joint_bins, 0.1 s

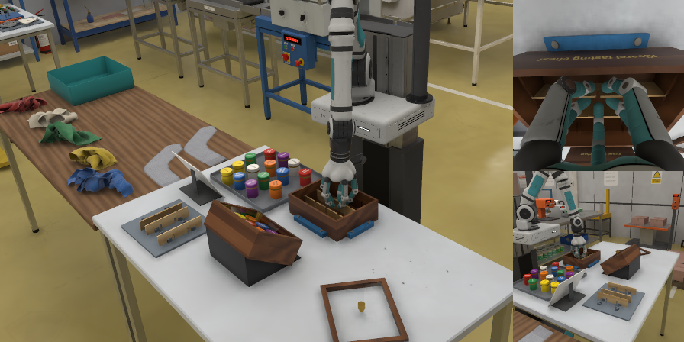R joints -34 23 142 -18 12 23, 349 176 46, 9 -2 -100, 87 48 7, 26, tips 0 -21 147, 20 -7 147, 12 17 147, -12 17 147, -20 -7 146. Torso joints 758. Base. Camera 1522 1267 1044, -55 -69 -48, -75 66 -10

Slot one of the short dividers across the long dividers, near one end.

128 125 129 131 130 125 43 128 128 128 128 128 128 128 128 128 128 128 128 128 128 128 128 128 128 128
